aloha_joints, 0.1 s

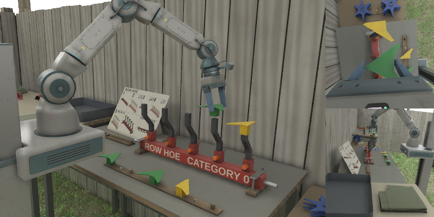R joints 19 37 -24 88 5 47 51, 526 -381 318, 3 -26 -97, -100 1 -3, 84. Torso joints 611. Base. Camera -464 -930 552, 75 63 -22, 65 -76 2
[0.323, 0.643, -0.426, 1.540, 0.079, 0.819, 0.886, 0.76, 0.611, 0.000, 0.000, 0.000]

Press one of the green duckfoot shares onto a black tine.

[0.323, 0.666, -0.421, 1.522, 0.084, 0.812, 0.892, 0.67, 0.611, 0.000, 0.000, 0.000]
